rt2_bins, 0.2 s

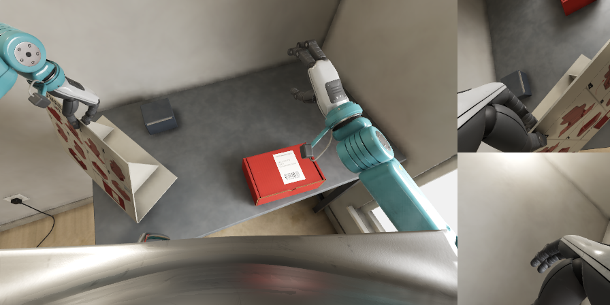R 476 -167 1276, 84 29 -45, 43 15 89, 73, tips 15 3 124, 21 91 125, 4 91 125. L 450 370 1151, -26 44 -86, -64 59 49, 0, tips 14 -38 124, 17 -51 125, 4 -51 125. Base. Camera 82 -3 1607, 50 -2 -86, -4 -100 0

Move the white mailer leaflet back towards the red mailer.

0 128 128 128 128 128 128 62 128 128 128 128 128 128 128 128 128 122 114 128 128 128 149 255 128 128 128 128 128 128 128 128 128 128 128 128
